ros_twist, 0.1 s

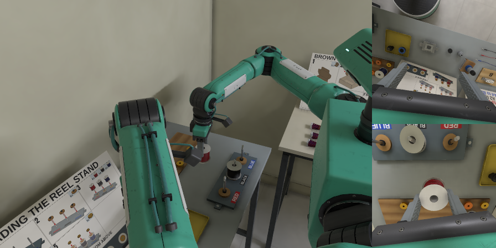R 518 -186 952, 1 0 -100, -8 100 0, 53. L 464 286 1168, 0 0 -100, 0 100 0, 110. Base. Camera 228 643 1644, 33 -77 -55, -93 -37 -3

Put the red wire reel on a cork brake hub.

right_twist: {linear: {x: -0.196, y: 0.114, z: 0.030}, angular: {x: 0.00, y: 0.00, z: 0.00}}
right_gripper: {position: 0.044}
left_twist: {linear: {x: 0.000, y: 0.000, z: 0.000}, angular: {x: 0.00, y: 0.00, z: 0.00}}
left_gripper: {position: 0.110}
cmd_vel: {linear: {x: 0.000, y: 0.000}, angular: {z: 0.00}}
